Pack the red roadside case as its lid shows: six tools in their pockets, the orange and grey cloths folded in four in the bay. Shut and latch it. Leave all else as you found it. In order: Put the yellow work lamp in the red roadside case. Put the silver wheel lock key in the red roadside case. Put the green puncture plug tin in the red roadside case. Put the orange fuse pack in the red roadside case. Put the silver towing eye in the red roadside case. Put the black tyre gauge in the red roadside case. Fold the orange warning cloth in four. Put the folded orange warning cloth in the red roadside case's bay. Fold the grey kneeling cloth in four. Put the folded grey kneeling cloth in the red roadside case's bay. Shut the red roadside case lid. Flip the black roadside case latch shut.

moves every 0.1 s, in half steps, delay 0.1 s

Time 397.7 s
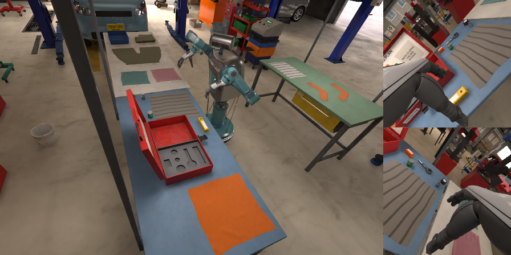C543 R504687646500600500403500476096t515488623i521606624m504606625e513649723 L560701559500600500597500524096t515512623i521394624m504394625e637700560

hold
R502494501 L502494501
R502480501e504486500 L502480501e484502492
R504462502499500502500e511468501 L502464501499500502500e477492489
R504448500e514456503 L502450501e477476489
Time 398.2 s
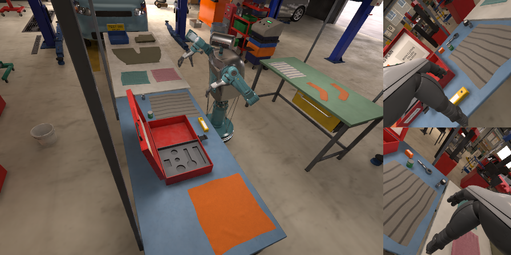C543 R504684646500600500403500476096t515488623i521606624m504606625e513648723 L560698560500600500597500524096t515512623i521394624m504394625e636701559

R504442502e517454502 L504444502e477464489
R498448499e515456501 L500446500e482460491
R498454499e515458501 L498452499e489458495
R498460499e513462502 L498458499e493462496
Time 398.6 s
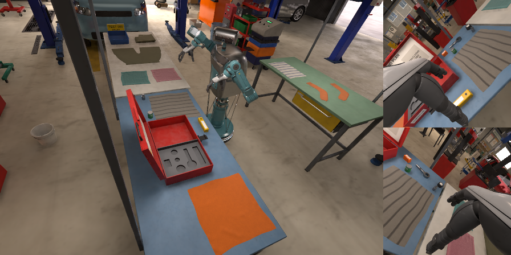C543 R505673646499600500403499476096t515488623i521606624m504606625e516638723 L561686560499600500597501524096t515512623i521394624m504394625e631694557

R498462499e511464501 L498462499e490466497
R496468498e508466502 L498466499e492470498
R496480500501500498500e505474503 L498478499501500498500e491482500
R497494501 L498494499e491496500
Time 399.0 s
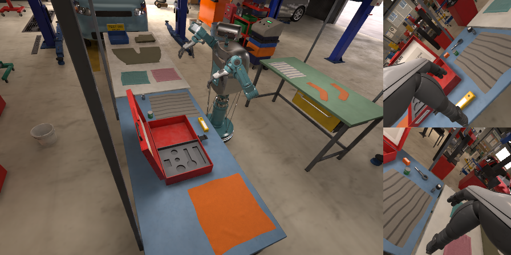C543 R505665646499600500403499476096t515488623i521606624m504606625e519630724 L561679560500600500597501524096t515512623i521394624m504394625e629686556

Le496504500
hold
hold
hold
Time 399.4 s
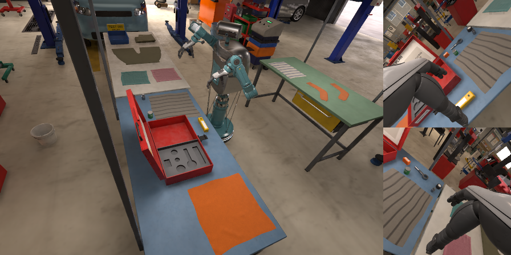C543 R504666646500600500403500476096t515488623i521606624m504606625e519629724 L560679559500600500597500524096t515512623i521394624m504394625e628686557

hold
R501502498498500499500
R507506495495500493500
R519510489488502483500
R529516486483502471500e488514510
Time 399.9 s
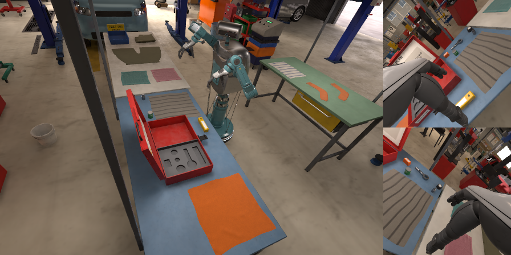C543 R505666645502600498403501476096t515488623i521606624m504606625e518630724 L560679559500600500597500524096t515512623i521394624m504394625e628686557

R541518480477504462500e484518519
R554516477470506452500e480524523
R565510476465510440500e474534525
R574498476462514428500e472540529
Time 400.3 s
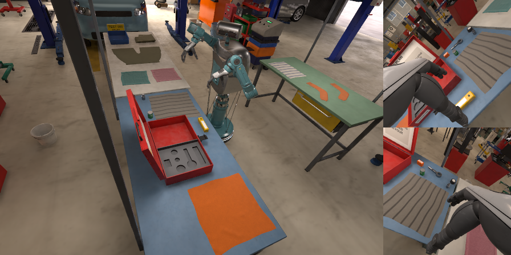C543 R514669640527595481405522477096t515488623i521606624m504606625e515633727 L560679559500600500597500524096t515512623i521394624m504394625e628686557

R580480477462520414500e472544533
R580460482463524404500e472550533
R574438490464528391500e472558540
R558416500471532379500e473564545
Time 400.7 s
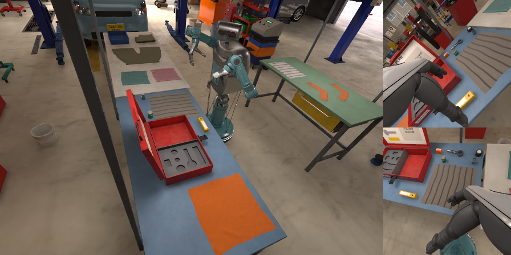C543 R532664634567557452428565476096t515488623i521606624m504606625e510642733 L560679559500600500597500524096t515512623i521394624m504394625e628686557

R535396511476534368500e477568547
R507382521483534358500e482570551
R474380534492532349500e486576556
R437386547498526341500e491580558
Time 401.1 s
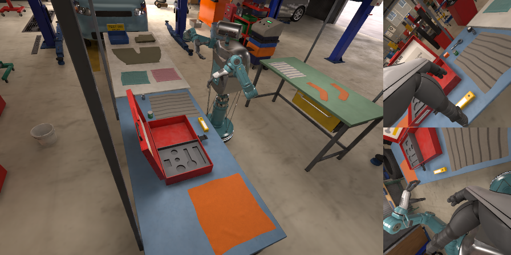C543 R540641635568477430500595469096t515488623i521606624m504606625e505655743 L560679559500600500597500524096t515512623i521394624m504394625e628686557

R403402557502520334500e499582562
R373426567503514330500e506582565
R348458577502510329500
R331496586500510333500
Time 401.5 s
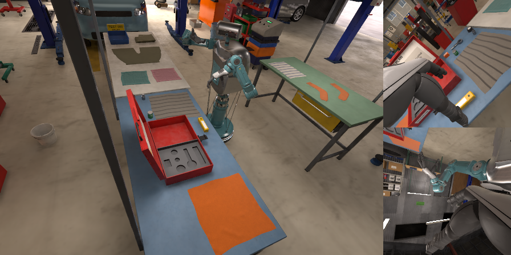C543 R520619646496435424583540461096t515488623i521606624m504606625e505671756 L560679559500600500597500524096t515512623i521394624m504394625e628686557

R325534592498514341500
R332566596496520353500
R351596598496526367500
R374616603498532381500e543548566
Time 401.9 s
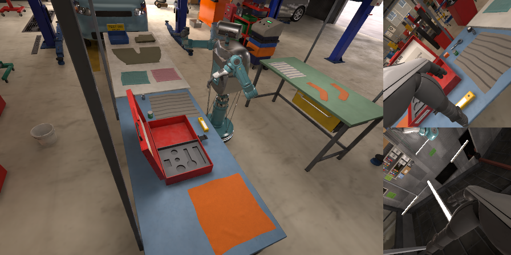C543 R483625665432478430567443453096t515488623i521606624m504606625e511684772 L560679560500600500597500524096t515512623i521394624m504394625e628686556

R399630606503534394500e546540561
R425638608508536406500e545530558
R450640607514536413500e544520555
R474634603516534421500e541512552
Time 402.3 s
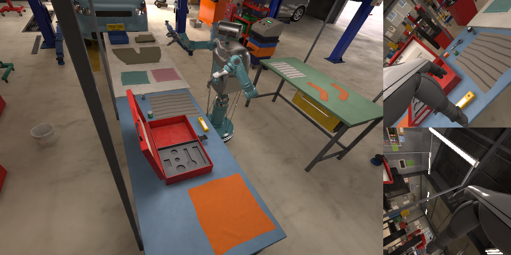C543 R461653688423537448496416446096t515488623i521606624m504606625e521692785 L560679559500600500597500524096t515512623i521394624m504394625e628686557

R496624598517530428500e539504548
R512614593518528435500e537500543
R525600586518524442500e535496537
R535586578517522448500e532494531
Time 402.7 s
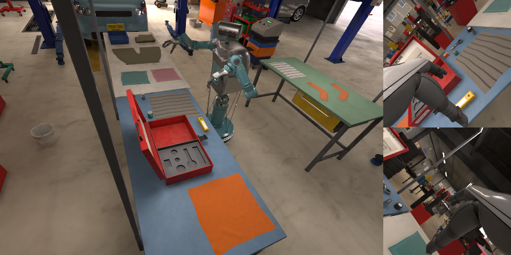C543 R460681710445578469444438445096t515488623i521606624m504606625e529694795 L560679559500600500597500524096t515512623i521394624m504394625e628686556

R540572569518520453500e525494526
R539558557517516461500e521492521
R534546548513512469500e516492517
R530536539512510475500e514494513
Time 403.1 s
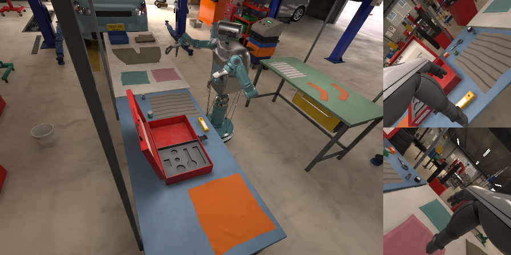C543 R469698725471594484420467450096t515488623i521606624m504606625e536693801 L560679559500600500597500524096t515512623i521394624m504394625e628686557

R523524527509506482500e507496508
R514512516505504489500
R507506508503502495500
hold
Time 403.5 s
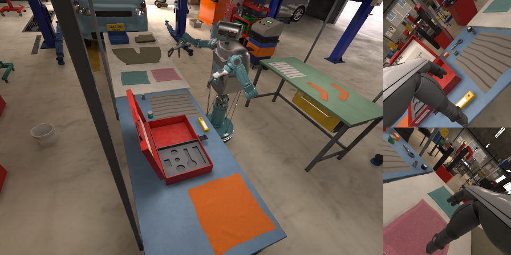C543 R475704731484598491414482452096t515488623i521606624m504606625e538692803 L560679559500600500597500524096t515512623i521394624m504394625e628686556

hold
hold
L483520525501500498500t500497501i500503501m500504500
L466540550502500496500t500496501i500505501m500505500
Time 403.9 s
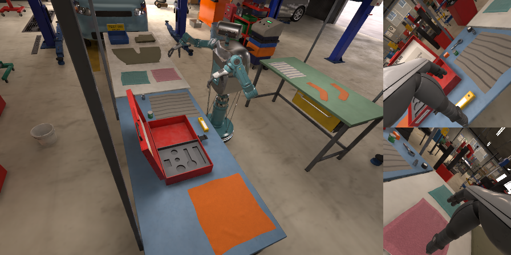C543 R475704731485598492414482453096t515488623i521606624m504606625e538691803 L560679560500600500597500524096t515512623i521394624m504394625e628686556

L455552565501502494500t500496501m500505500
L453554568501502494500t500496501i500504500m500504500
L452556570503502495500t500494501i500503501m500502500
L451558572503502495500t500498500i500501500
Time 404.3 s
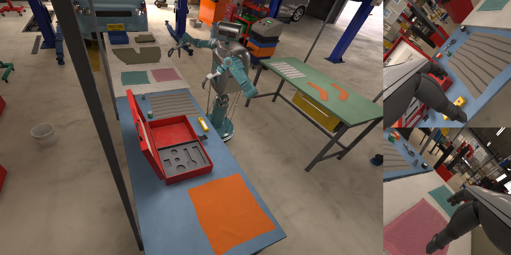C543 R475704731485598492414482453096t515488623i521606624m504606625e538691803 L551690573505600500597495523092t515507624i521401625m504400625e627683556

L450558574503502495500
L450558574502500496500
L451556572502500496500
L451556572503502495500
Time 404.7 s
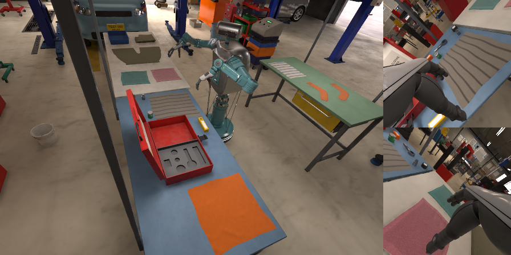C543 R475704731485598492414482453096t515488623i521606624m504606625e538691803 L542702589509600501597491522090t515505624i521401625m504400625e622670553

L449558571503502495500
L449558571503502495500e387406520
L449558573503502495500e374432529
L450556574
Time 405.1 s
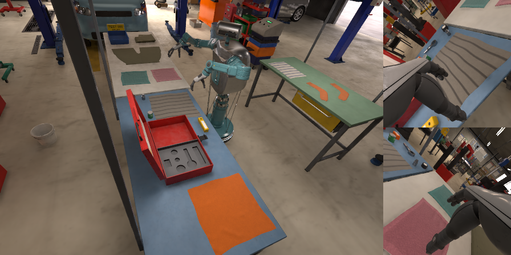C543 R475703732485598492414482453096t515488623i521606624m504606625e538691803 L532713604514599502597486521090t515506624i521401625m504400625e603647555

L451556572504500497500
L454550566504500497500
R500500500 L463542553502502496500
L471530541501502498500
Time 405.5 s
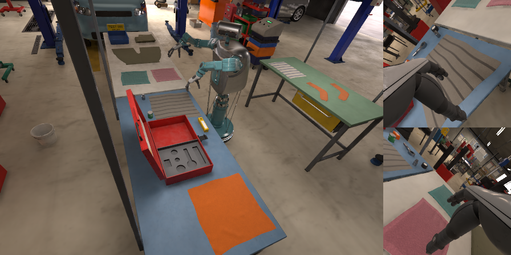C543 R475704732485598492414483453096t515488623i521606624m504606625e538691803 L523725618518598503596482520090t515506624i521401625m504400625e578640565

L484518523
hold
hold
hold
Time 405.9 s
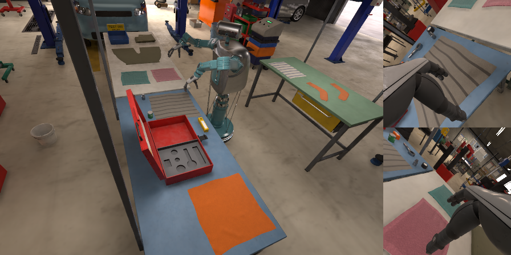C543 R475704731485598492414482453096t515488623i521606624m504606625e538691803 L521728622518598503596481520090t515506624i521401625m504400625e569641570

hold
hold
B501506501
B502516504
B503528507
